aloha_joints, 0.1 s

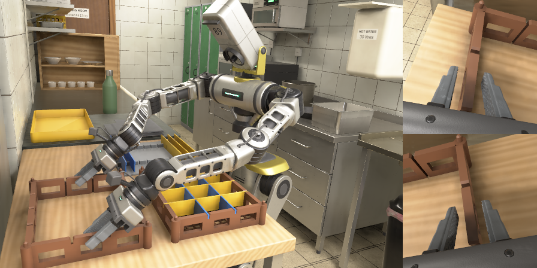R joints 78 6 -92 58 -148 66 82, 684 -54 51, 74 -18 -64, -24 -97 0, 34. L joints 71 21 -59 30 -108 37 -14, 763 268 52, 74 -18 -64, -24 -97 0, 34. Torso joints 422. Base. Camera 984 920 497, -60 -75 -28, -79 61 6
[1.243, 0.372, -1.027, 0.531, -1.889, 0.653, -0.250, 0.31, 1.367, 0.096, -1.613, 1.005, -2.587, 1.158, 1.426, 0.31, 0.422, 0.000, 0.000, 0.000]

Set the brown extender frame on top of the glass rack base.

[1.243, 0.372, -1.027, 0.531, -1.889, 0.653, -0.250, 0.00, 1.367, 0.096, -1.613, 1.004, -2.587, 1.158, 1.426, 0.00, 0.422, 0.000, 0.000, 0.000]
